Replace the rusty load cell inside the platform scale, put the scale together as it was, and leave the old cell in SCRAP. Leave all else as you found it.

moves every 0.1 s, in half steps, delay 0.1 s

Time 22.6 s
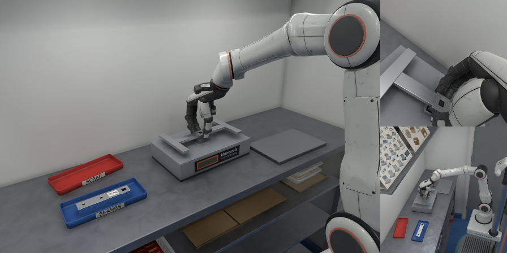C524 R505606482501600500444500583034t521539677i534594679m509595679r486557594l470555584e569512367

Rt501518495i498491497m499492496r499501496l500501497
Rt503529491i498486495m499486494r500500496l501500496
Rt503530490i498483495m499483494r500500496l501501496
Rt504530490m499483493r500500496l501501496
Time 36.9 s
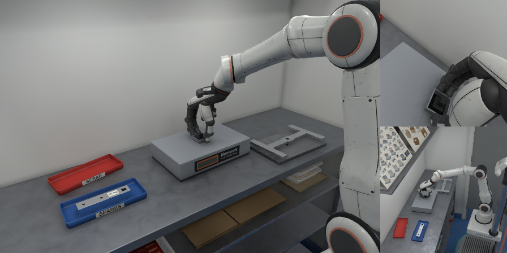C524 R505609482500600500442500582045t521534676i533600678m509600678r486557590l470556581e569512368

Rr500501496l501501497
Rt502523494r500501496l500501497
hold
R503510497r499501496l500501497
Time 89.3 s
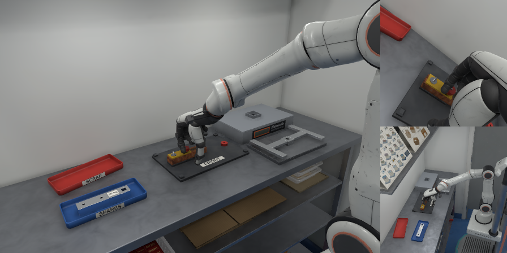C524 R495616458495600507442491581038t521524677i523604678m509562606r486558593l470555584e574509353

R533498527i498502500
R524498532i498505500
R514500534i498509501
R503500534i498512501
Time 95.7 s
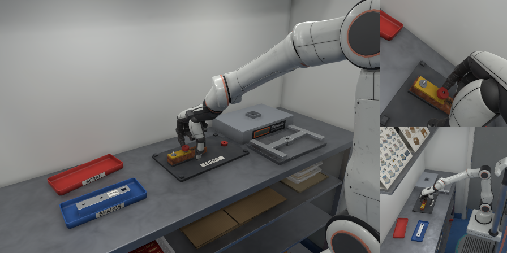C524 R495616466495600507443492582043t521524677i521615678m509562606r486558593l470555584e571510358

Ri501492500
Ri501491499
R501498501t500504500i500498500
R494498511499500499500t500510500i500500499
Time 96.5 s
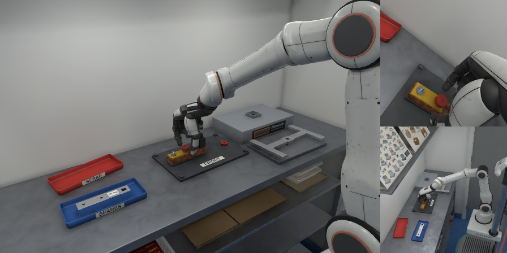C524 R492615471497600503443496582031t521533676i521610678m509562605r486558593l470556584e568511363

Rt500502501i500497501m500500501l500500501
Rt500501501i500494501m500500502
Ri500498500
Rt500508499i500493499m500500497r500500497l501500498
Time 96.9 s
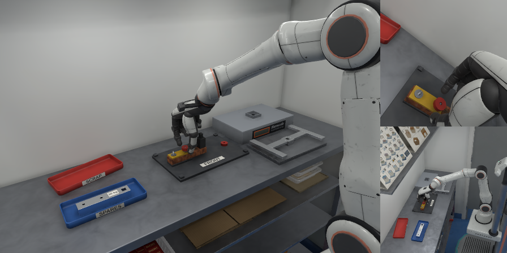C524 R491615472498600502443497582025t522535677i522602678m509562605r486557594l469556585e567512365

Rt500504500m500500501r500499500l501500500
Rt500508500i500489500m500500501r500500501
Rt500508500i500490500
Rt499503500i500489500
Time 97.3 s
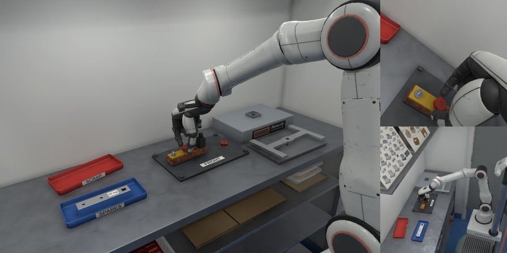C524 R491615472498600502443497582014t522543677i522595678m509561605r486557594l470556584e567512365

Ri500496500
Rt500501499
Rt501509498i500495498m500500497r500500497l500500498
Rt501514496i501489496m500499495r500500496l500500496
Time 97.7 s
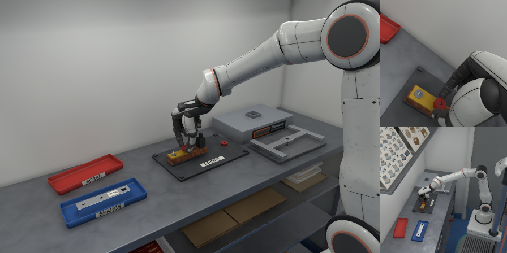C524 R491615472498600502443497582010t521545676i522589678m509562605r486557594l470556585e567512365

Rt502515496i502487496r500500496l501500496
Rm500500495r500500496l501501496
Rm500500495r500500496l501501496
Rm500500496r500500496
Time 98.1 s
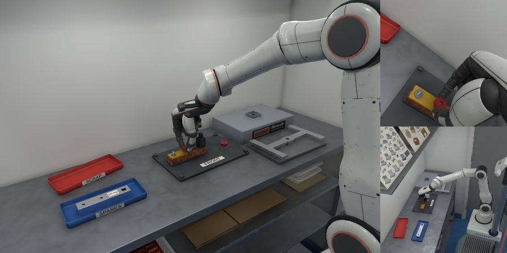C524 R491615472498600502443497582007t521547676i522588677m509561600r486557589l470556580e567512365

Rm500500496r500501496l500501497
Rm500500496r500501496l500501497
Rm500500496r499501496l500501497
R503496500m500501496r499501497l500501497
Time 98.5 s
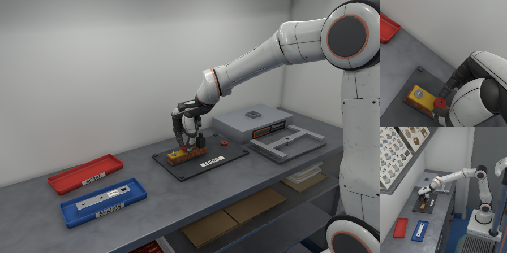C524 R491615472498600502443497582007t521547676i522588677m509561594r486558583l470558575e567512365

R503494500
R501492499m500502498r500502498l500501498
hold
R501494499
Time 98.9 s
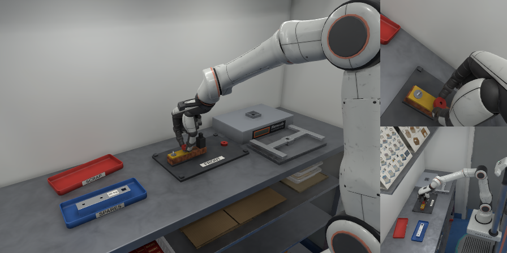C524 R491614472498600502443497582008t522547676i522588677m509563590r486559581l469559573e567512365

R501492499m500501499r499502499
R501490499
R501490499
R501488499
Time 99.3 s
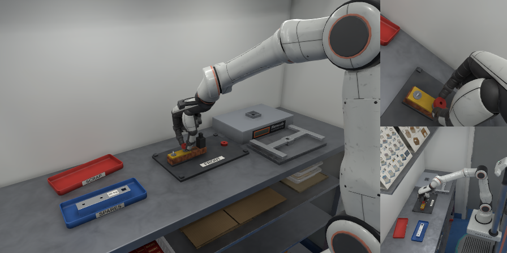C524 R491612472498600502443497582009t522547676i522588677m510564589r485561579l469559572e567512364

R501488499
R503490500
hold
hold
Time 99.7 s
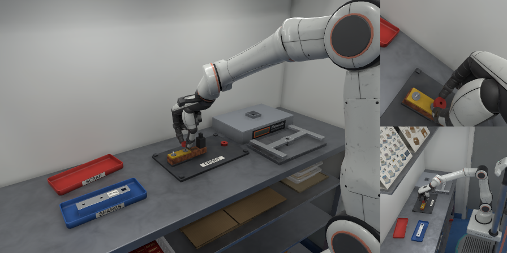C524 R491611472498600502443497582009t522547676i522588677m510564589r485561579l469559572e568511364

hold
R501486499
R503470500
R511458506
R525456514
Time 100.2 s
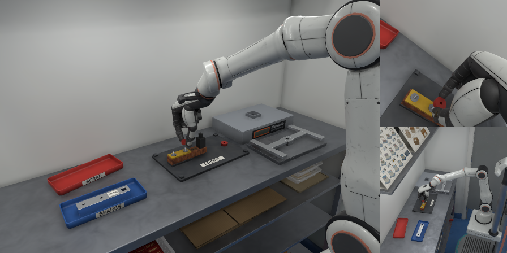C524 R491608472498600502443497582009t522547676i522588677m510564589r485561579l469559572e568511363

R545460531
R564468544
R576482551
R576494551
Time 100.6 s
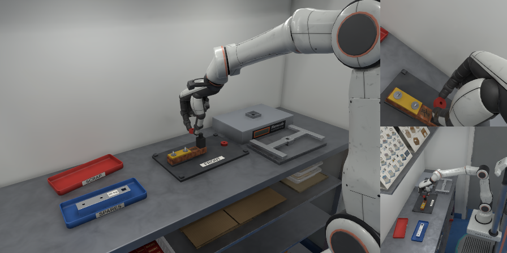C524 R500600478498600502443497582009t522547676i522588677m510564589r485561579l469559572e570511363

R564506544
R550518532
R537526523
R531534520501502499500
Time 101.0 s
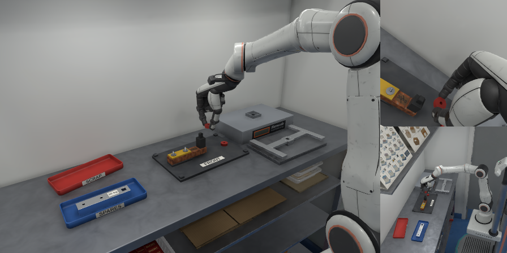C524 R512600487497600502442497582009t522547676i522588677m510564589r485561579l469559572e571512367

R521542513
R514546508
R507552501
R503554500
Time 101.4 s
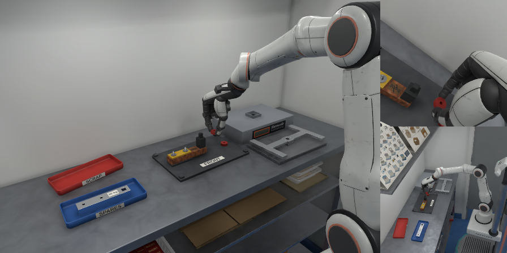C524 R518610491498600502443497582009t522547676i522588677m510564589r485561579l469559572e571513372

R501552499
R501544499
R501530499
R501516499
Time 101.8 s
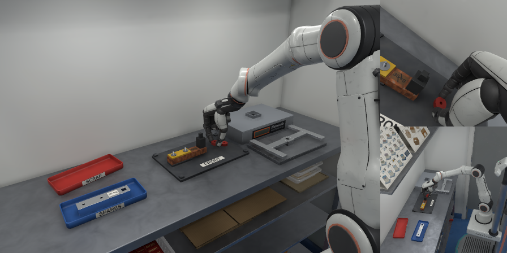C524 R519620491498600502443497582009t522547676i522588677m510564589r485561579l469559572e570514376

R501506499
hold
hold
Rt501507498i501494498
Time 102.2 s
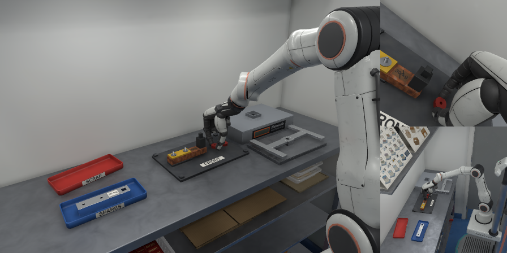C524 R519624491498600502443497582008t522547676i522588677m510564589r485561579l469559572e570515377

Rt499500500i500499500
Rt500499500i500501500
Rt500498500i500501500
Rt500498500i500502500
Rt500497500i500502500
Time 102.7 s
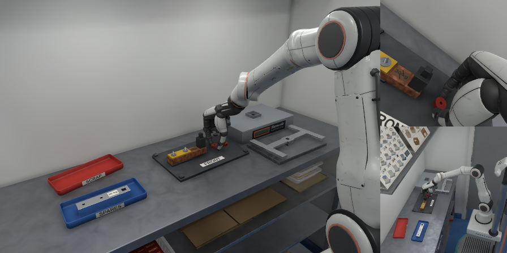C524 R519624492498600502443497582011t521545676i522591678m510564589r485561579l469559572e570515377

Rt500492500i500505500m500497504r500498505l501498505
Rt500491500m500499505l500498504
Rt500491500i499502500m499499508r500497509l501497508
Rt500494501m499500509r500499506l501499504
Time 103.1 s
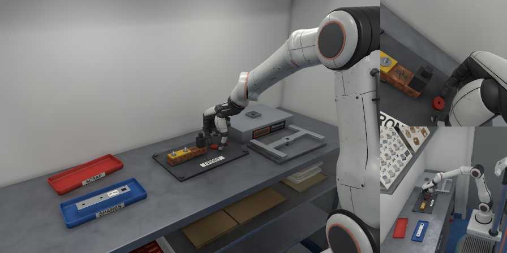C524 R519624492498600502443497582020t521537676i522596678m509563593r486559584l469557576e570515377

Rt500496501i499500500m500501506r500500505
Rm500502505r500500503l500500502
R500486497m500500503r500500503
R500462497t500500501m500500503l500500502
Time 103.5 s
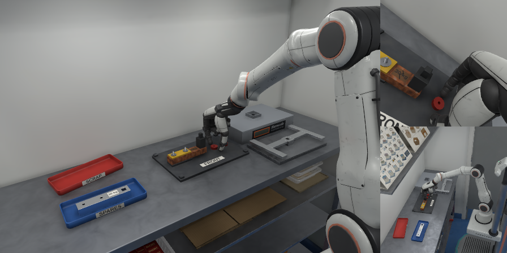C524 R519623491498600502443497582025t521533677i521596678m509563601r486558591l469556581e570515377

R501456499t500503500m500500502r500499502l501500502
R501474499m500500502l501500502
Rt500503499l501500502
Rm500499502r500500501
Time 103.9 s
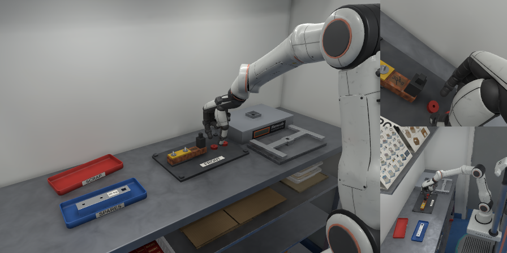C524 R519617491498600502443497582023t521535677i521596678m509563604r486557593l470556583e570514374

Rt500501500
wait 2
Rt500494501i500508502m499500506r500500501
Rt499479503i502521503m498502527r500497517l501497508
Rt500461501i502538501m496531558r498513553l501500536
Rt500457497i505536498m497577562r493561574l496533564
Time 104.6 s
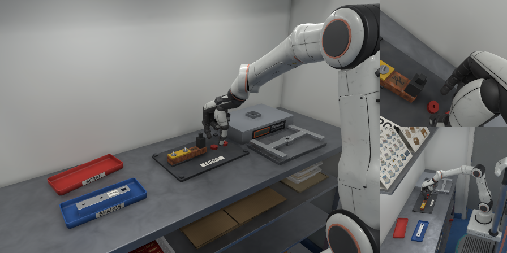C524 R518617491498600502443497582033t521529678i522607680m508560616r486556599l470555586e570514374

Rt501469495i506527496m499573539r497591555l488582554
Rt500485497i506514497m500550511r499565522l490586521
Rm500521500r502534500
Rt500499500r501513498l500519492
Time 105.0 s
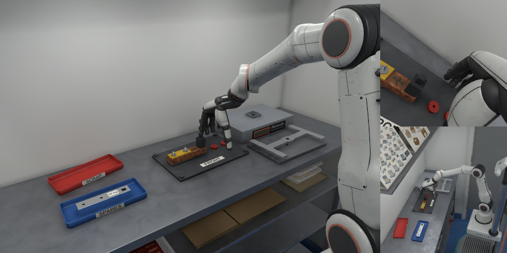C524 R518617491498600502443497582136t521485675i528647677m506639678r482637675l460628654e570514374

Rr500509498
R501492499t500505501i500491501m500493500r500495499l500492504
R501480499t500511501i500486501m500488500r500489500l500493504
R501472499t500513501i500487500m500488500r500488500
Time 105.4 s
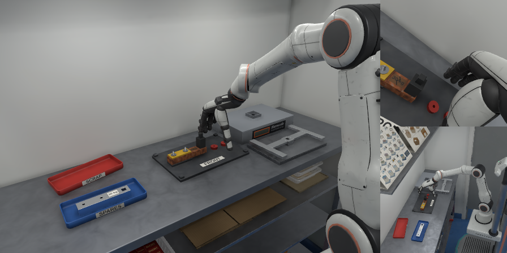C524 R519617491498600502443497582136t521484675i530648677m505648678r482649673l460646646e570514374

R501470499t500513500i500489500m500488500r500488500l501495502
R500470497t500512500i500488500m500488500r500488500l501491504
R499470496t500513500i500487500m500488500r500488500l500491503
R496468493t500513500i500488500m500488500r500488500l500493503
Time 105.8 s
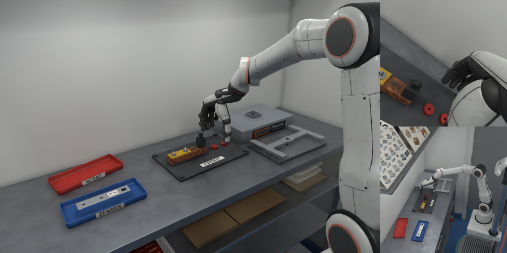C524 R518611491498600502443497582104t521503676i530627678m505629678r483630673l461634652e571513372

R493468493t500512500i500488500m500488500r500488500l500491501
R486468489499500499500t500511500i500488500m500488500r500488500l500487501
R477464483t500510500i500488500m500488500r500488500l500488500
R470464476499498499500t500509500i500489500m500488500r500488500l500489500
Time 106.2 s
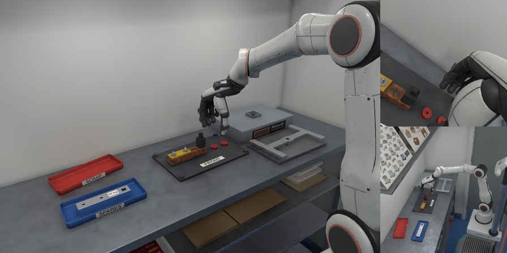C524 R517605490498600502443497582076t521517677i530613678m506615678r483616673l461622655e571512369

R463468472t500509500i500495500m500495500r500495500l500489500
R458478469499500499500t500508500i500497500m500495500r500495500l500496500
R456486468t500500499i500498500m500499500r500497500l500495500
R456492468497500500500t500504499i500495499m500496499
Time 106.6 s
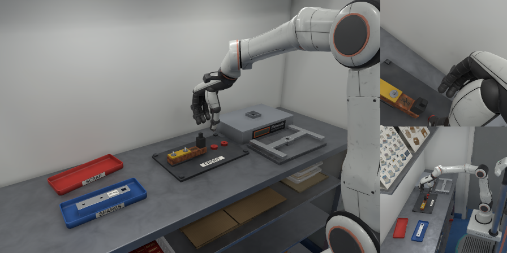C524 R510598485499600501443498582053t521528677i530601678m506604678r483604673l461607655e571512366

R458494466t500502500i500499500m500498500
R459494468499498499500t500504500i500499500m500499500
R462496470t500499501i500502501
R470496479t500501500i501500500m500499500
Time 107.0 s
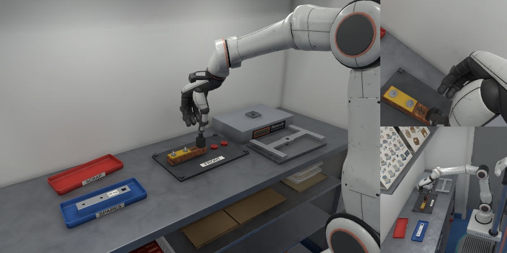C524 R499597477500600500443500582045t521533676i530599678m506600678r483601673l461604655e570511363

R487498490499500501500t500500501i500501500m500500501
Rt500501500i500501500m500500501
Rm500501500
Rm500500499
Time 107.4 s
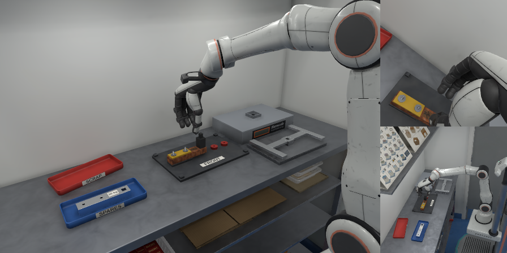C524 R495597475500600499442501582046t521533677i530599678m506600679r483601673l461604655e569511363

R496504493
R484518487
R483532486
R492540492
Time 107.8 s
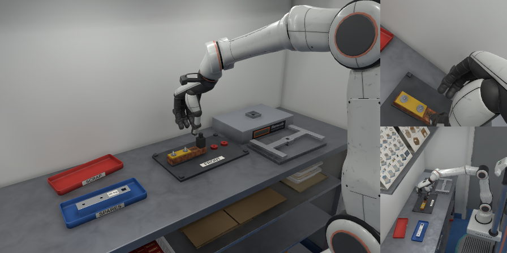C524 R494598474500600499442501582046t521533676i530600678m506600678r483601673l461604655e569511363

R499546496
R501548499
R501548499
R503544500
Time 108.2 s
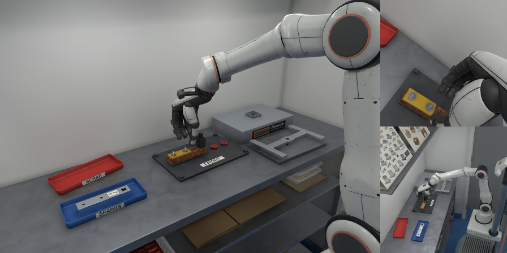C524 R492609472500600499442501582046t521533676i530600678m506600678r483601673l461604655e567512365

R501544499
R501540499
R501528499
hold
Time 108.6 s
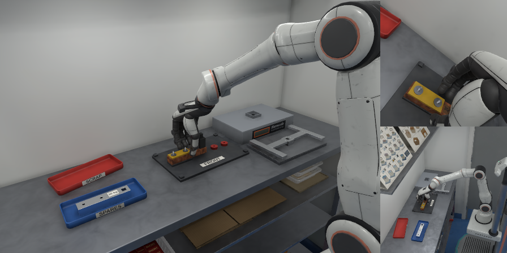C524 R492617473500600499442501582046t521533676i530600678m506600678r483601673l461604655e565513368

hold
hold
Rt500505500i500494500m500495500r500494500l500495500
Rt500511500i500488500m500489500r500489500l500489500
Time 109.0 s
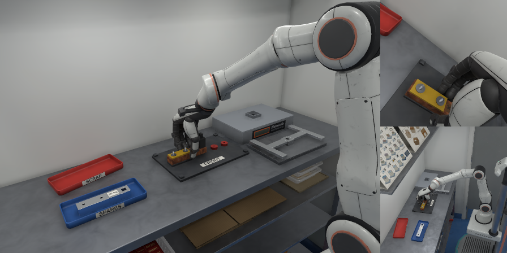C524 R492620473500600499442501582046t521533676i530600678m506600678r483601673l461604655e565513368

Rt500511500i500488500m500489500r500488500l500488500
Rt500503499i500498499m500499500r500494500l500494500
Rt501510497i500495498m500501499r500498499
Rt502522493i499490496m500498498r500498499
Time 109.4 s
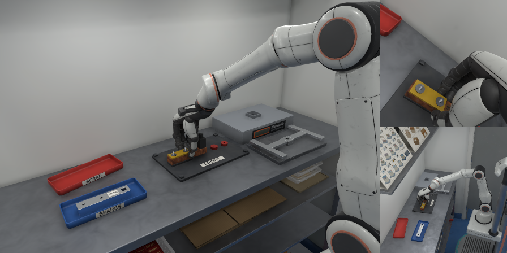C524 R492620473500600499442501582029t522541677i530591679m506591678r482590673l461592655e565513368

Rt502527491i499485496m500494498r500496499
Ri499485495
Rt502527491i500483495m501493498l500498500
hold
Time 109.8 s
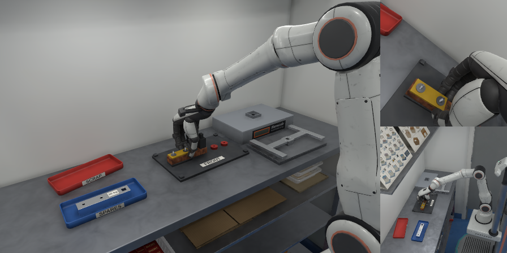C524 R492620472500600499442501582026t522544675i529591678m505591677r482590673l460592655e565513368

R501498499500502500500
Rr500496499
hold
hold
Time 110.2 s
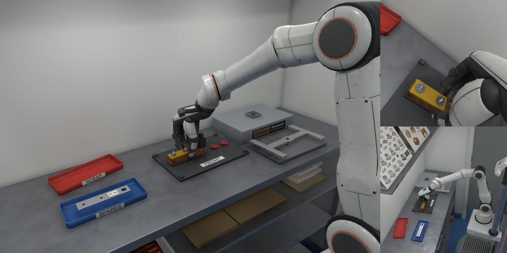C524 R492620473500600500443501582026t522543676i530591678m506591677r482590673l460590655e565513368

R503494500
R503480500
R501464499
R501450499
R501450499
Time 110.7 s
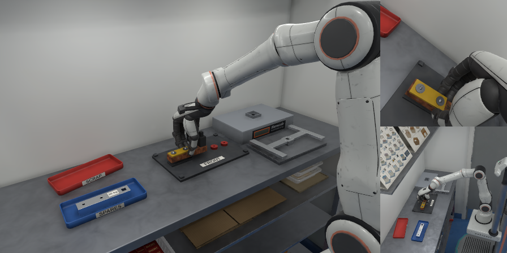C524 R492617473500600499443501582026t522543676i530591678m506591677r482590673l460590655e566512367

R501454499
R496456499r501495498
R475466494500498500500
R449480486500496500500
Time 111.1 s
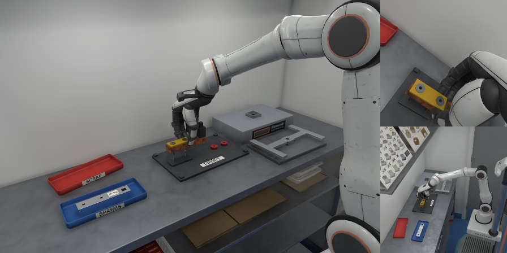C524 R492608472500600499443501582026t522543676i530591678m506591677r482589673l460590655e567512365

R426496480500496500500
R412504480500494500500
R405510476500494500500
R408510476500494503500
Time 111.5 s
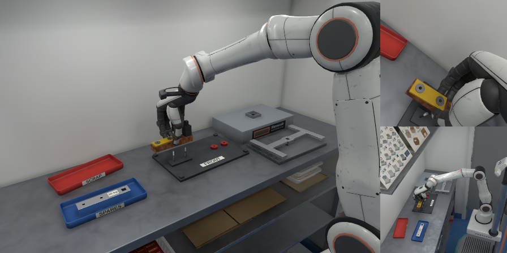C524 R477606469501600499440501580026t523543676i530591678m506591677r483589672l460590655e562513368

R408510476500494503500
R409510478
R407510478501496501500
R409510478500494503500
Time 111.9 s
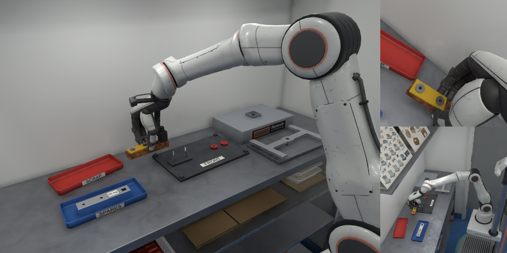C524 R456610464501600499437502578026t523543676i530591678m506591677r483589672l460590655e552517373

R407510478500494503500
R408510479500494503500
R411508479503494503500
R409510478501494504500
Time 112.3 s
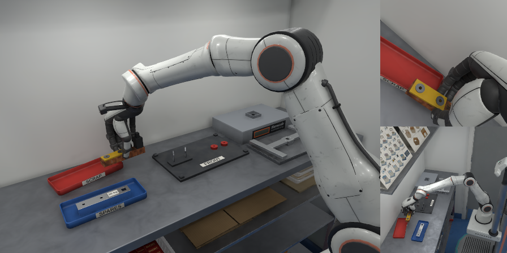C524 R435613459501600499434502575026t523543676i530591678m506591677r483589672l460590655e540524377

R407510478500494503500t500527491m500493497r500497499
R412508480500494503500
R425506482
R445504485501498501500
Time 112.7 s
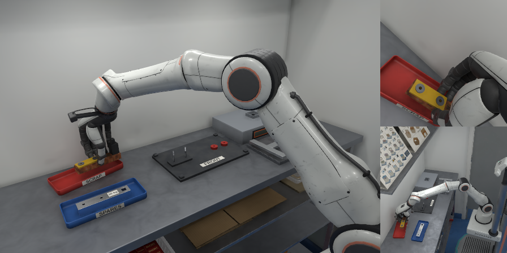C524 R415616455501600499431502572026t522543676i530591678m506591677r482589672l460590655e527533380

R473498493501498501500
R493494499
hold
R503494500500500503500
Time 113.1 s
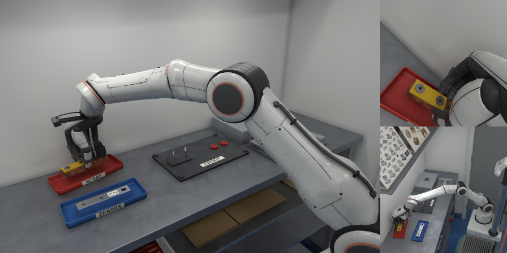C524 R407618453501600499430501571026t522543676i530591678m506591677r482589672l460590655e522538381

hold
hold
R504494499
R504496496500502503500
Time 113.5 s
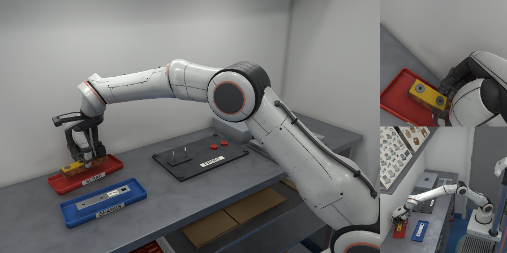C524 R407618453500600499430501571026t522543676i530591678m506591677r482589672l460590655e522538381

R503500494
R501504496
R503508497
R503508500
